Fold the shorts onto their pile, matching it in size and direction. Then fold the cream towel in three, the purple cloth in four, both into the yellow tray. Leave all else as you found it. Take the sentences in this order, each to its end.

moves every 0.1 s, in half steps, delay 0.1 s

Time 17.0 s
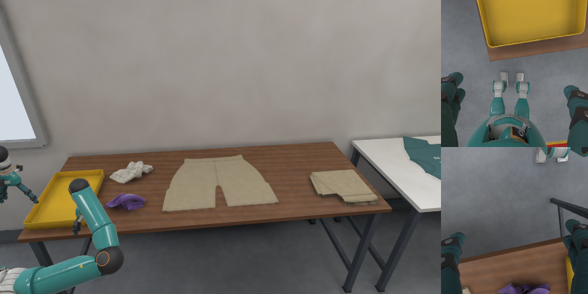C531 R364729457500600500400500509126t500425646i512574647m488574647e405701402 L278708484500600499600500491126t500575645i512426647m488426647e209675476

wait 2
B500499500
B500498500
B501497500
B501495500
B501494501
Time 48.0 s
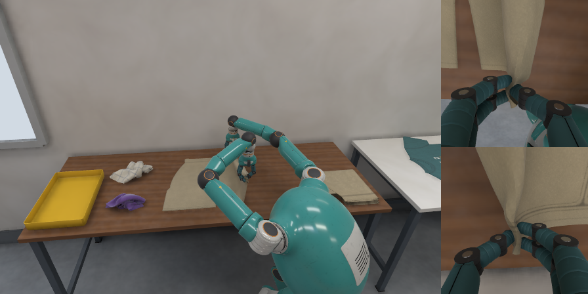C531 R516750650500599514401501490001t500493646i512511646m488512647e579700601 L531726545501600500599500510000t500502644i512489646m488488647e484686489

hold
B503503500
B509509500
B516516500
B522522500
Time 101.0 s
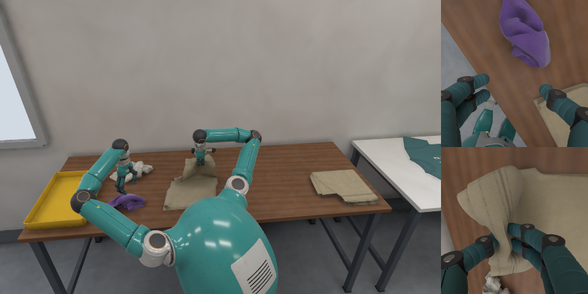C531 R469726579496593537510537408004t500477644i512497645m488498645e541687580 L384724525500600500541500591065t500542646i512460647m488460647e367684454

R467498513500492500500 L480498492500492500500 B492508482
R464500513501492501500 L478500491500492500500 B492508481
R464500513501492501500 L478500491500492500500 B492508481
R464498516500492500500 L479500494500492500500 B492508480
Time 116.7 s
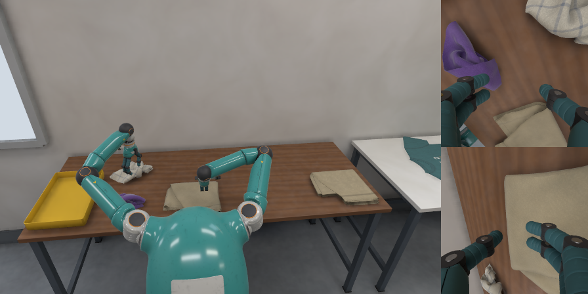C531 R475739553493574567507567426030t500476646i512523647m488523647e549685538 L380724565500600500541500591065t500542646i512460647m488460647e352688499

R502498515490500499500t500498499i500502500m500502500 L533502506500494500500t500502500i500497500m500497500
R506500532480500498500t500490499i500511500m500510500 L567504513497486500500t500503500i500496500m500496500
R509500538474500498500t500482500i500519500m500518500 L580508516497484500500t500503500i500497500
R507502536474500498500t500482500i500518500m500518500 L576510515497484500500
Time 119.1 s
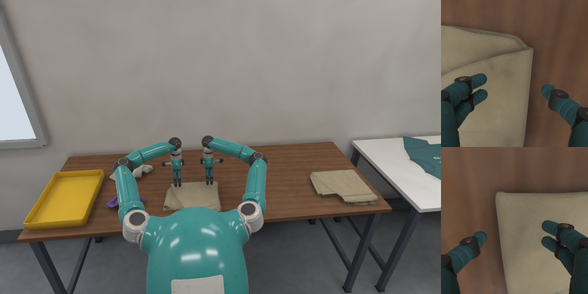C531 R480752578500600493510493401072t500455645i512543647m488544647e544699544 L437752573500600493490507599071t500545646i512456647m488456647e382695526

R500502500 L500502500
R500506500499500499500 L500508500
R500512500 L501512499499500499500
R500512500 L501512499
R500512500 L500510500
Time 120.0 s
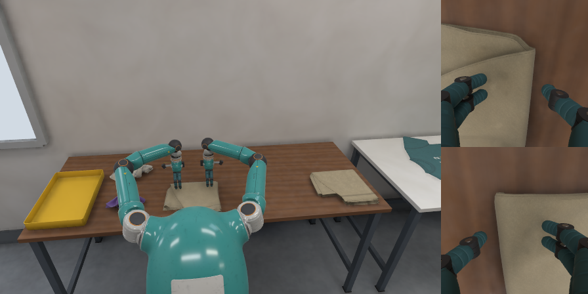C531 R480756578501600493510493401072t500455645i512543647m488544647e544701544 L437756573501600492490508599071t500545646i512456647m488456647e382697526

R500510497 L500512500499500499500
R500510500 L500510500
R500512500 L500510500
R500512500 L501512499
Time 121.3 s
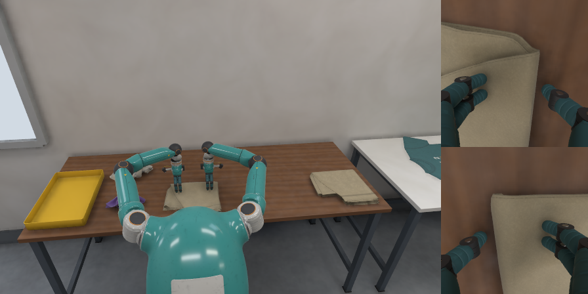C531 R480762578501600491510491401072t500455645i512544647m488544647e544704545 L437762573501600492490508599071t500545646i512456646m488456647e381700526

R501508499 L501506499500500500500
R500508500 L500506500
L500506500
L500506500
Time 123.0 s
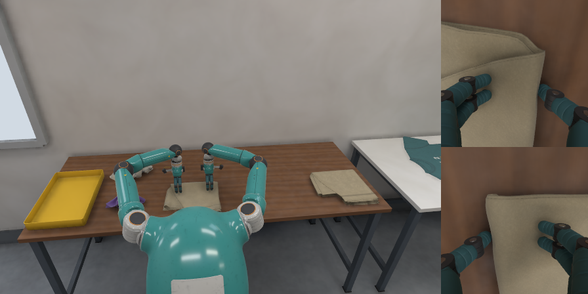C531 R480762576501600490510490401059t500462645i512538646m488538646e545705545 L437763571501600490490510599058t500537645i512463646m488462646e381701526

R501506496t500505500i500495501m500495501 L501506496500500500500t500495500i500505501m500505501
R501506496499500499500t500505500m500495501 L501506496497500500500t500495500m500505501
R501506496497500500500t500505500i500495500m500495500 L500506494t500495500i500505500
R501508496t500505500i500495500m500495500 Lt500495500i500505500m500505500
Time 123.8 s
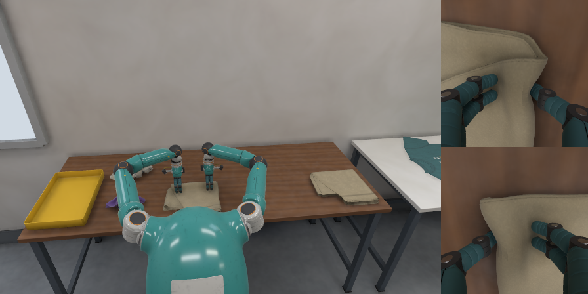C531 R481762574501599487510487401041t500472646i512529646m488529646e545705545 L437763569502599487491513599040t500527646i512471646m488471647e381701526

R503506494t500506500i500495500m500495500 L500506494497500500500t500494500i500505500m500505500
R501508496496500499500t500506500i500495500m500495500 L500508494494500500500t500494499i500505500m500505500
R501508496496500499500t500506500i500495500m500495500 Lt500494499i500505500m500505500
R501506496496500499500t500506499i500495500m500495500 L501508496494500500500t500494499i500505500m500505500
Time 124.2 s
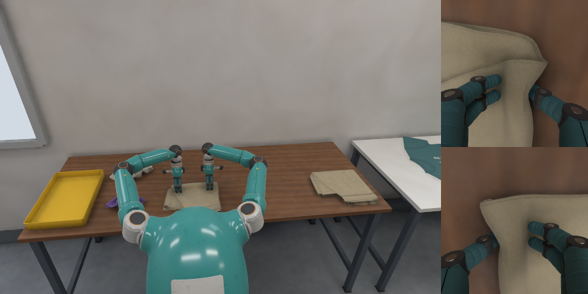C531 R481762573502599485510485402032t500476646i512525647m488525646e545705545 L438763568502599485490516598030t500522646i512476646m488475647e381701527

R501508493493500499500t500506499i500495500m500495500 L500506494494500500500t500494500i500505500m500505500
R503506494493500499500t500506499i500495500m500495500 L500506494494500500500i500505500m500505500
R501506496493500499500t500506500i500495500m500495500 L500508494494500500500t500499499i500505500m500505500
R501508496t500501500i500495500m500495500 Li500505500m500506500
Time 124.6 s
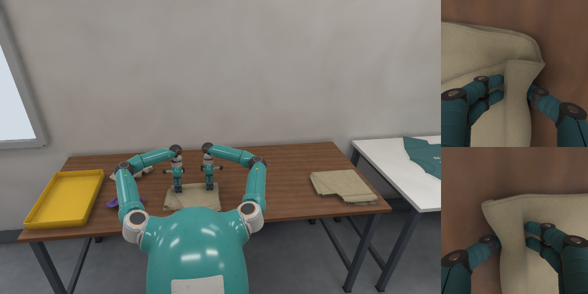C531 R481762572502598481510481402025t500480646i512521647m488522647e544706545 L438763567502598481491519598023t500519646i512479647m488478647e382702527

Ri500494500m500494500 Lt500499499i500506500m500506500
Rt500500499i500494499m500494499 L499508499t500499500i500506500m500506500
R501508499i500493499m500493499 Li500506499m500507499
Ri500493499m500493499 Li500507499m500507499
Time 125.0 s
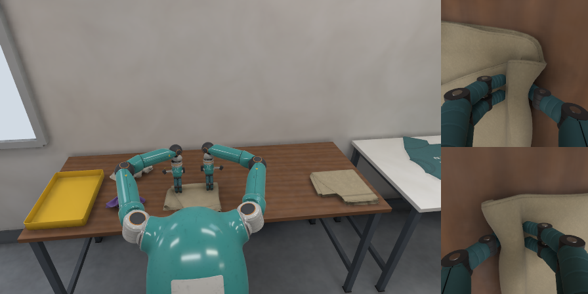C531 R481762571502598480510479403023t500479646i512518647m488519647e544706545 L438762566502598480491520597023t500522646i512482647m488482647e382702527

L499508501i500507499m500502499
Rt500507498i500494498m500495498 Lt500492498i500506498m500506498
R500508503t500518494i500487495m500487495 L499508501t500482493i500513495m500514495
Rt500527488i500480491m500480491 Lt500473487i500520491m500521491
Rt500527487i500479491m500479491 Lt500473486i500521490m500522490
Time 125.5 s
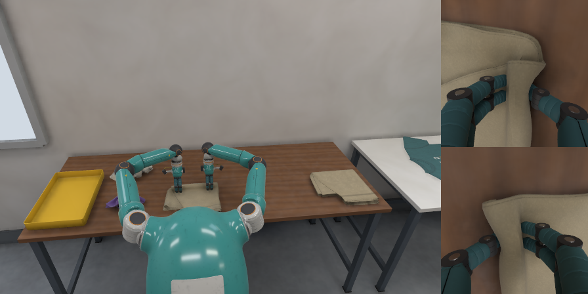C531 R481762571502598479510479403017t500482645i512515647m488516646e544706545 L438762566502598479491521597016t500518645i512486646m488485646e382702527

Ri500479491 Lt500476488i500520491m500520491
Rm500480492 Li500519492m500519492
Rt500518491
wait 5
R503486500503500500500 L497488500
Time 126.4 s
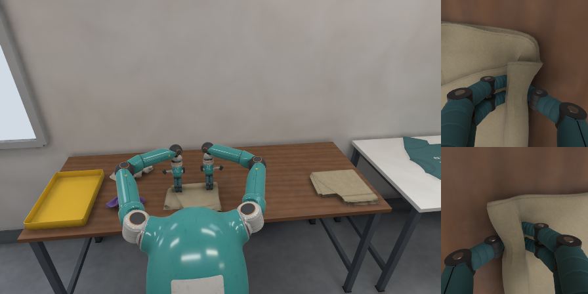C531 R481762571502598479510479403008t500489642i512514646m488515646e544706545 L438762566502598479491521597012t500516644i512487645m488487645e382702527

R504468496506502500500 L497468497503498500500
R504456493 L497454494504498501500
R504452490504500501500m500480491 L498452490504498501500
R502452489506500500500i500481491 L498452490506498503500
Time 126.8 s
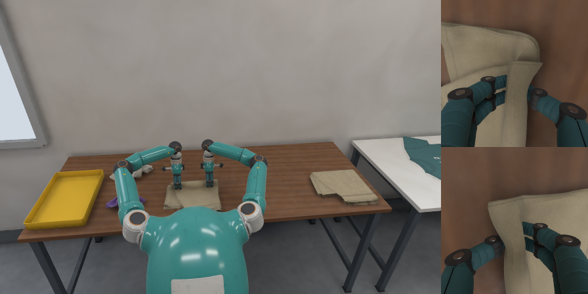C531 R481755570502598481510481402007t500489642i512512646m488514646e545703544 L438755565502598481490519598011t500516644i512488645m488488646e381699526

R504454487506500500500 L498454490507500501500
R504454484507500501500e512466490 L499454486507500501500
R503454481507500501500e512468490 L501454482507500501500
R503454479507502501500e511474491 L499454480507500501500
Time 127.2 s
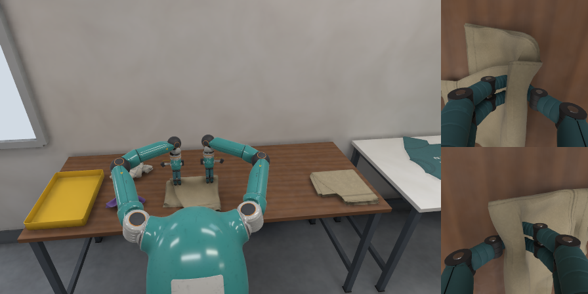C531 R481745566502599487510486401007t500489642i512512646m488514646e548698543 L438746562502599486490514598011t500516644i512488645m488488646e379694524

R503456479507502501500e511476491 L501454479507500501500
R503456479506500500500e509474490 L500456476506498503500
R505456477506500500500 L502456474506498503500
R505456474507500501500 L502458474507500501500
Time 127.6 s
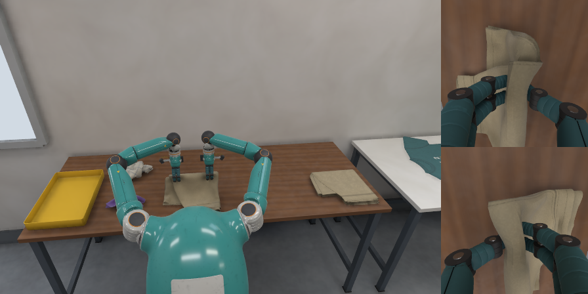C531 R482736562501600492510491401007t500489642i512512646m488514646e550692540 L438736558501600491489509599011t500516644i512488645m488488646e377688521

R505456474507500501500 L502456474507500501500
R503456473507500501500 L500456473507500501500
R505456474507500501500i500481491 L503456473507500501500
R505456474507500501500t500518491 L503458473506500500500
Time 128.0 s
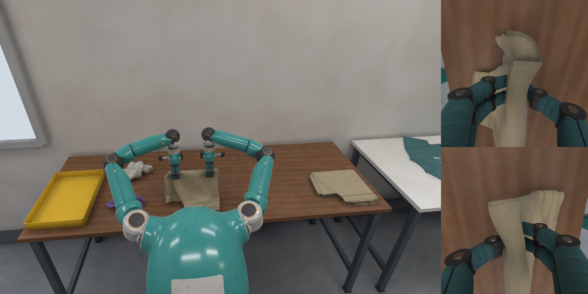C531 R482727556500600497510497401007t500489642i512512646m488514646e552687538 L439727552500600497490503599011t500516644i512488645m488488645e375683517

R503456473507500501500 L502458474507500501500
R502458474508500500500 L502458474507500501500
R503458476508500500500e504470484 L502456474507500501500
R505458474507500501500 L502458474510500501500e498472479
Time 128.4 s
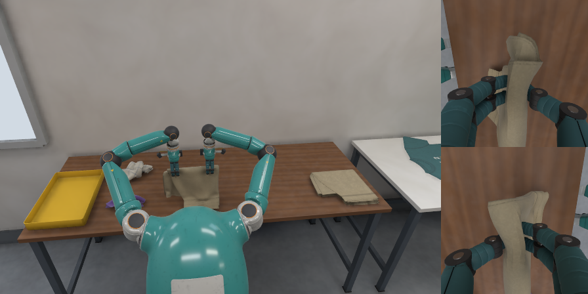C531 R483718551500600504510504401007t500489642i512512646m488513646e553683536 L439718547500600502490498599011t500516644i512488645m488488645e374678514

R503458473507500501500 L502458474510500501500e498472479
R503458473508500500500 L503458473507500501500e499476483
R503458473508500500500 L503460473507498501500e499476483
R503460473509500502500 L502460474510500501500
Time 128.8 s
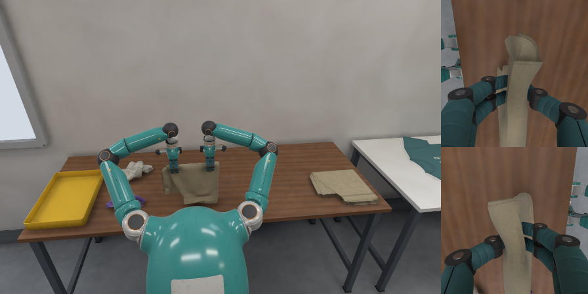C531 R483709545500600510510510401007t500489642i512512646m488513646e554677532 L440709541499600509490491599011t500516644i512488645m488488645e374673510

R503460473509500502500 L503460473510500501500
R503460473508500500500 L503460473509500502500
R503460473508500500500 L503460473507500501500
R504460471509500502500 L502460472508500500500
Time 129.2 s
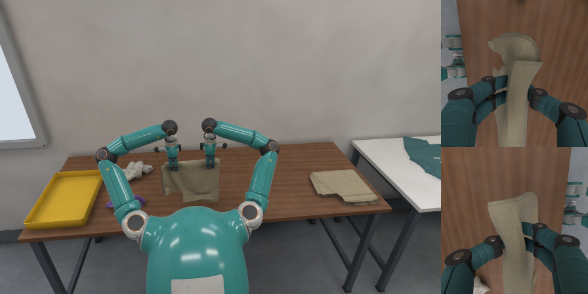C531 R484700540499599516510516402007t500489642i512512646m488513646e554672529 L441700536498599516490484598011t500516644i512488645m488488645e374668506

R505464474507500501500 L503464473508500500500
R502476483 L502478483
L500492494501500501500
R500500500500500500500
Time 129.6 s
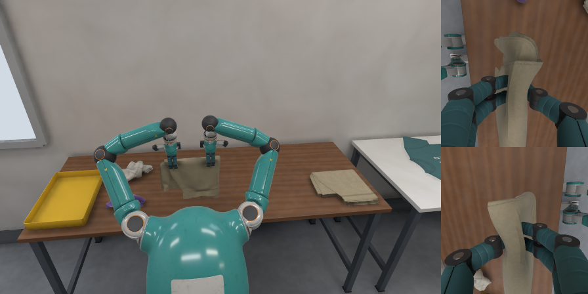C531 R484694535498598521510521403007t500489642i512512646m488513646e554668527 L441694531498598520490480597011t500516644i512488645m488488645e374664503

hold
hold
hold
hold
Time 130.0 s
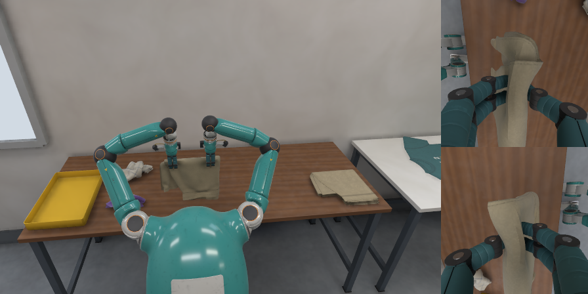C531 R484694535498598521510521403007t500489642i512512646m488513646e554668527 L441694531498598520490480597011t500516644i512488645m488488645e374664503

hold
hold
hold
hold
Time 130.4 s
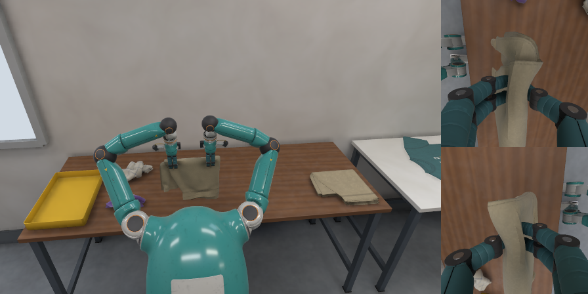C531 R484694535498598521510521403007t500489642i512512646m488513646e554668527 L441694531498598520490480597011t500516644i512488645m488488645e374664503

hold
hold
hold
hold
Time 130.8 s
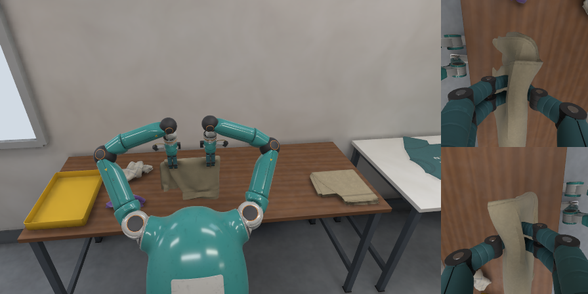C531 R484694535498598521510521403007t500489642i512512646m488513646e554668527 L441694531498598520490480597011t500516644i512488645m488488645e374664503

hold
hold
hold
hold
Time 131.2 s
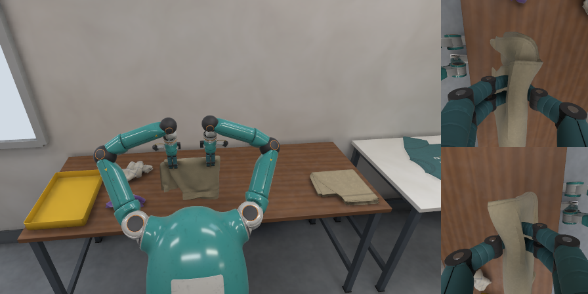C531 R484694535498598521510521403007t500489642i512512646m488513646e554668527 L441694531498598520490480597011t500516644i512488645m488488645e374664503

hold
hold
hold
hold
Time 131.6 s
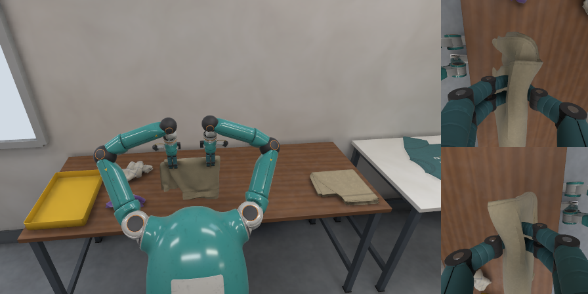C531 R484694535498598521510521403007t500489642i512512646m488513646e554668527 L441694531498598520490480597011t500516644i512488645m488488645e374664503

hold
hold
hold
hold
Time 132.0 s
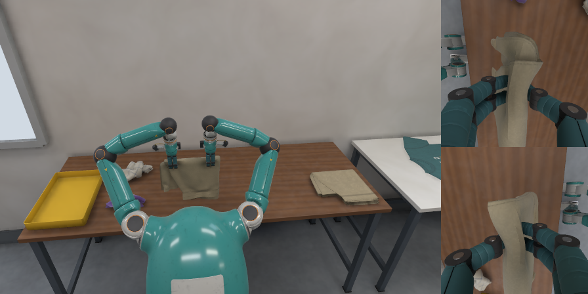C531 R484694535498598521510521403007t500489642i512512646m488513646e554668527 L441694531498598520490480597011t500516644i512488645m488488645e374664503

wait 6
B499499500
B499498500
B500496500
R501498501 B500494500
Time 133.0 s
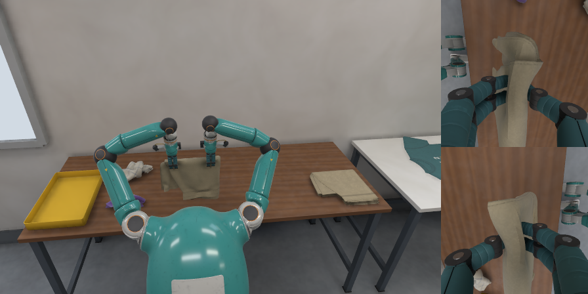C531 R485694535498598521510521403007t500489642i512512646m488513646e554668526 L442694531498598520490480597011t500516644i512488645m488488645e375664503

B500492500
B500491500
B500489500
B500488500
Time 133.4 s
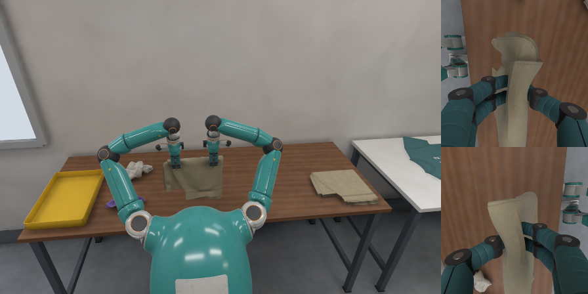C531 R489694536498598521510521403007t500489642i512512646m488513646e557668527 L445694531498598520490480597011t500516644i512488645m488488645e378664504

B500486500
B500484501
B500482501
B500481500
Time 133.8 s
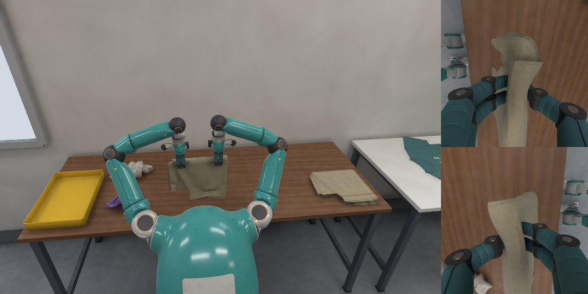C531 R495694536498598521510521403007t500489642i512512646m488513646e563668527 L451694532498598520490480597011t500516644i512488645m488488645e384664504

B500480500
B500478500
B500476500
B500475500
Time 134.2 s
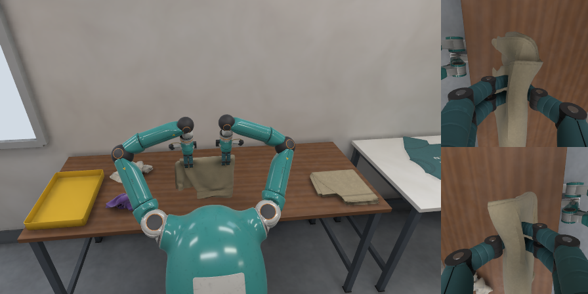C531 R504694537498598521510521403007t500489642i512512646m488513646e572668529 L460694533498598520490480597011t500516644i512488645m488488645e393664505

B500474501
B500473501
B500471501
B499470500
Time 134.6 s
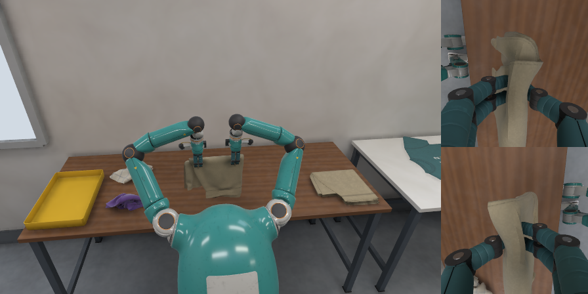C531 R515694539498598521510521403007t500489642i512512646m488513646e583668530 L472694534498598520489480597011t500516644i512488645m488488645e404664506

B499469500
B500468500
B500467501
B500466501
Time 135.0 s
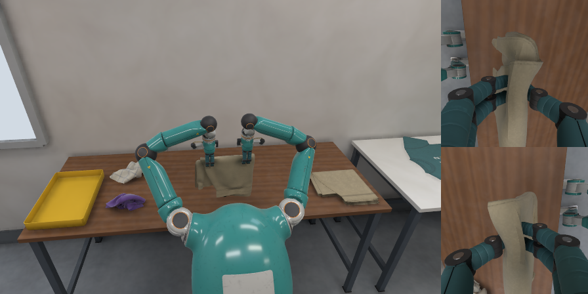C531 R529694540498598521510521403007t500489642i512512646m488513646e596668531 L485694536498598520489480597011t500516644i512488645m488488645e417664507

B500465500
B500464500
B500463501
B500462501
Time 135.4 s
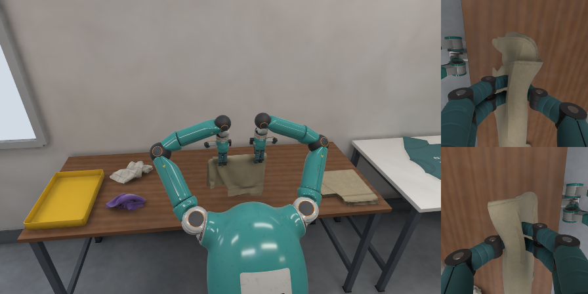C531 R544694542498598521511521403007t500489642i512512646m488513646e612668533 L501694537498598520489480597011t500516644i512488645m488488645e432664509

B499461500
B499461500
B500461501
B500460501
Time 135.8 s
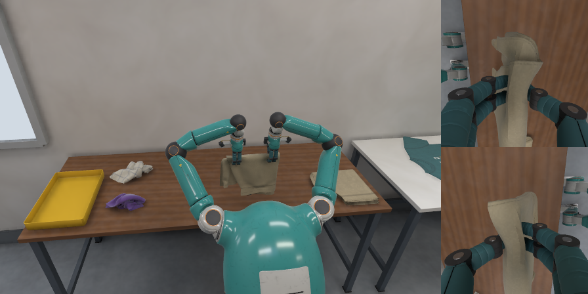C531 R561694544498598521511521403007t500489642i512512646m488513646e628668535 L518694539498598520489480597011t500516644i512488645m488488645e449664511

B500460501
B500460500
B500459500
B500459501
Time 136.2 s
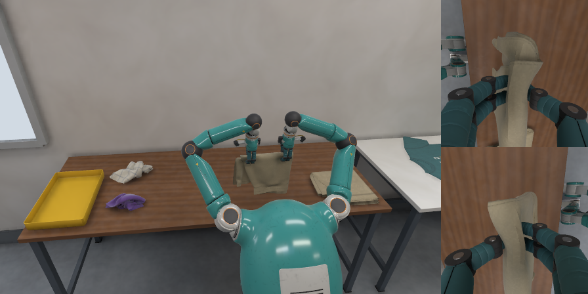C531 R578694546498598521511521403007t500489642i512512646m488513646e645668537 L535694541498598520489480597011t500516644i512488645m488488645e466664512

B500459501
B499459501
B499459500
B500459500
